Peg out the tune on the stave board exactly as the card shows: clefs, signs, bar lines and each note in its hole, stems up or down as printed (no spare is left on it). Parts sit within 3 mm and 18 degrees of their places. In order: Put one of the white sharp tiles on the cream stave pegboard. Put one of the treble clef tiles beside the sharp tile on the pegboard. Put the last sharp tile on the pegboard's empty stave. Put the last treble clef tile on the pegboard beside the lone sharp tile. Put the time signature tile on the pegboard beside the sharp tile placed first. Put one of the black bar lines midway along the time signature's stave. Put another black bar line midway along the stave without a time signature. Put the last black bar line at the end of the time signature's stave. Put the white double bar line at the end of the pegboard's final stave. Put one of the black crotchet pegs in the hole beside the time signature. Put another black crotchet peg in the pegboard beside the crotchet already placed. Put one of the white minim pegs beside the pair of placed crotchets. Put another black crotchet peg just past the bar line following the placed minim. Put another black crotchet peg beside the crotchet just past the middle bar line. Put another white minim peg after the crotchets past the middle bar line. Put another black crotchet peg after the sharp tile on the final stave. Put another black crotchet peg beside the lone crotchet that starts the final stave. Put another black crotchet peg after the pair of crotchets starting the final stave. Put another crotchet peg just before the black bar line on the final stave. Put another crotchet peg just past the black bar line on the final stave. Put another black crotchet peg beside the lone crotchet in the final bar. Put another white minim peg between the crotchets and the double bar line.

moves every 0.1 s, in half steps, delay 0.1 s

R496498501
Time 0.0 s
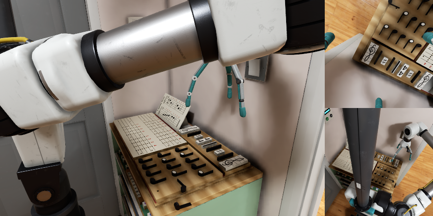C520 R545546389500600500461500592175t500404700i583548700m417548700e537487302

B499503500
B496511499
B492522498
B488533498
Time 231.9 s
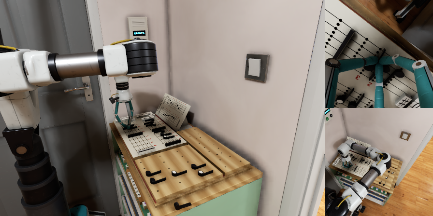C520 R453601472499600503448497585000t500492698i504503699m496503699e485509389

hold
hold
hold
Rt500511496i487492494m513491494
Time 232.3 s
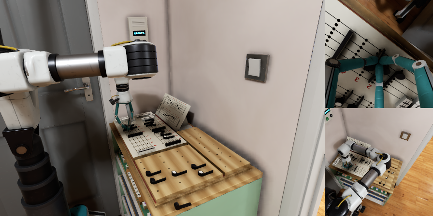C520 R453602472499600503448497585000t500492698i504503699m496503699e485510389

Rt500504499i495497498m505497498
Rt500499500i501500500m499500500
Rt500499500i501500500m499500500
Rt500498500i501500500m498500500
Rt500498500i502501500m498501500
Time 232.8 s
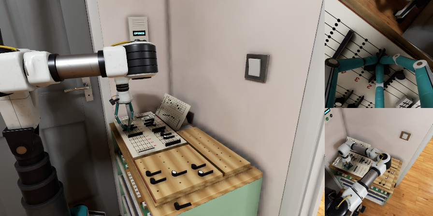C520 R453603472499600503448497585003t500491699i506504700m495505699e485510389

R498500501t500497500m498501500
Rt500498500m498501500
R498498501t500501500m499500500
R498488501
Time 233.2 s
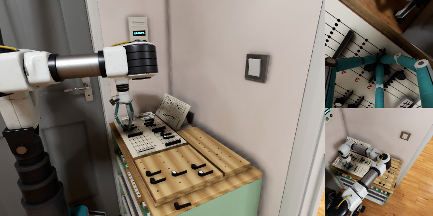C520 R453603472499600503448497585008t500488699i508505700m493506699e485510389

R498478501
R497472503
R499474503t500501501i498498500m501498500
R505482502498500501500t500503501i496497500m503497500
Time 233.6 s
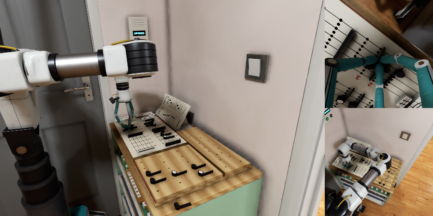C520 R453600472499600503448497585007t500490699i508506700m493506699e485509389

R515490501496500499500i496497500
R522496501t500505500i496497500m503497500
R523498500495500498500t500505500m504498500
R517500500t500504499i495497498m504498499
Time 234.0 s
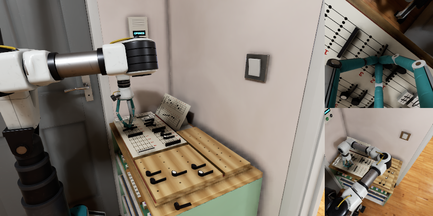C520 R456598472499600501448499585001t500493700i505503700m494503700e485508389

R511502500497502499500t500505498i492496497m507496498
R503508501500508500500t500506498i491495497m507496497
R500514500500516500500
R498518501500522500500
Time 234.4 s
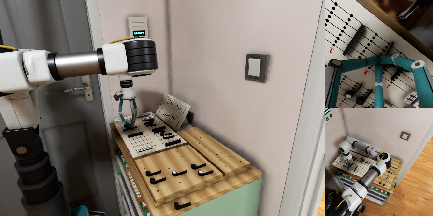C520 R458599472500600500449500586000t500494700i505503700m495503700e485508389

R498524501500526500500t500510496i486492494m513493494
R498526501500522500500t500516493i479488490m520489490
R497524499i479488490m521488490
hold
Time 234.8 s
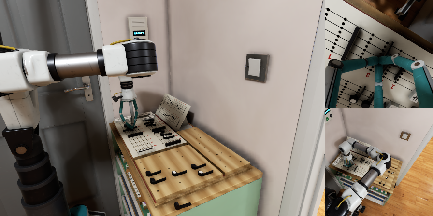C520 R458601472500600500461500592000t500495699i504502700m496502699e485509389

hold
R499514498497502499500
hold
Rt500516494
